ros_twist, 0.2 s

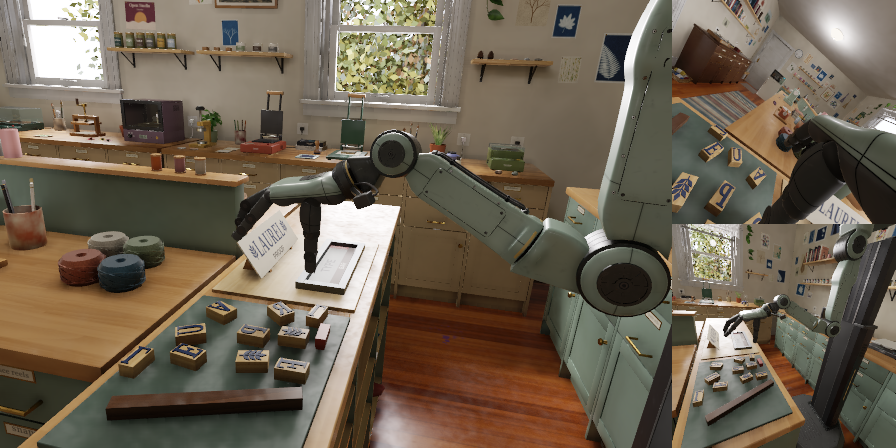R 577 -21 1033, 34 -2 -94, 94 6 34, 115, tips 19 -13 148, 27 125 149, 5 126 150, -16 126 145. Base. Camera 289 616 1305, 26 -92 -31, -96 -29 4

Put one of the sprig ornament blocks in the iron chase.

twist: {linear: {x: 0.001, y: -0.006, z: 0.000}, angular: {x: 0.00, y: 0.00, z: 0.00}}
gripper: {position: 0.115}
thumb: {thumb_x: 0.000, thumb_y: 0.000, thumb_z: 0.000}
index: {index_x: 0.000, index_y: 0.000, index_z: 0.000}
middle: {middle_x: 0.000, middle_y: 0.000, middle_z: 0.000}
ring: {ring_x: 0.000, ring_y: 0.000, ring_z: 0.000}
cmd_vel: {linear: {x: 0.000, y: 0.000}, angular: {z: 0.19}}
